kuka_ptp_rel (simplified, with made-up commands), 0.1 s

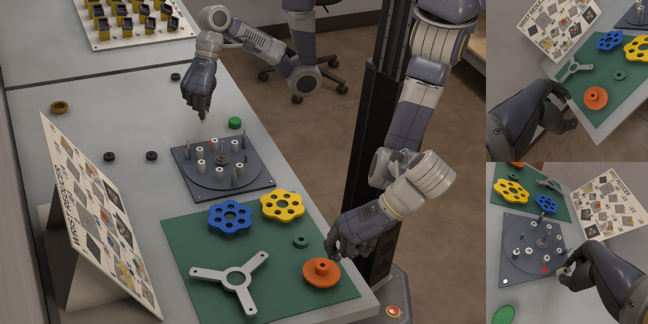R joints 52 -3 -21 125 32 -102 -52, 350 -244 98, 0 -1 -100, 84 54 0, 5, tips 15 32 124, 16 59 125, 7 45 63, -10 42 56, -22 41 51. L joints 20 28 23 99 27 -113 -62, 441 347 133, 0 0 -100, -82 57 0, 41, tips 15 -19 124, 23 -75 125, 7 -75 126, -10 -40 66, -22 -39 60. Torso joints 661. Base. Camera 1252 922 1125, -52 -58 -63, -76 64 4

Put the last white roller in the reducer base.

R: PTP_REL {A1 -3.17, A2 -1.23, A3 -2.45, A4 0.70, A5 -0.55, A6 0.00, A7 -0.93}
R: GRIP(0.0)
L: GRIP(40.5)
